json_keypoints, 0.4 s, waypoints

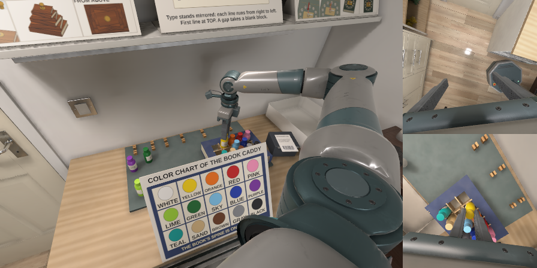R 469 -572 137, 0 0 -100, 34 -94 0, 23. L 436 545 332, 0 0 -100, 0 -100 0, 128. Base. Head -45 42. Camera 113 -59 696, 52 -53 -67, -71 -71 0
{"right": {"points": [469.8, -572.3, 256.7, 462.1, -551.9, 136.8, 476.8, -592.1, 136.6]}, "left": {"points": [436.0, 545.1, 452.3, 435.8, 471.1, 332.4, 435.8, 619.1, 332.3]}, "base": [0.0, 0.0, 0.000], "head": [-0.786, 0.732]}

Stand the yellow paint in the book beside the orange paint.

{"right": {"points": [468.8, -571.7, 233.8, 459.0, -544.0, 113.7, 479.6, -600.1, 113.9]}, "left": {"points": [435.8, 545.1, 452.4, 435.5, 471.0, 332.5, 435.6, 619.0, 332.3]}}
